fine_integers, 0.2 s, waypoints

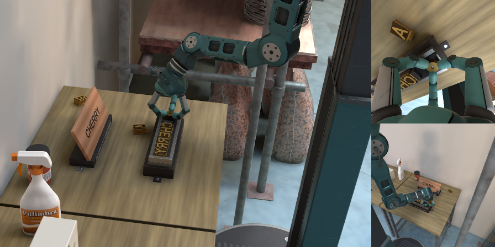R 374 -90 807, 0 1 -100, -91 -42 0, 21, tips 0 -19 136, 16 9 135, -16 9 136. Camera 227 1406 1791, 5 -83 -56, -99 -11 6
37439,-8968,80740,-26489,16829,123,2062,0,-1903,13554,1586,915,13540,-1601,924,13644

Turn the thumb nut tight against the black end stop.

37464,-8954,80714,-23719,20595,-18,591,0,-967,12952,300,74,12520,-111,30,12440
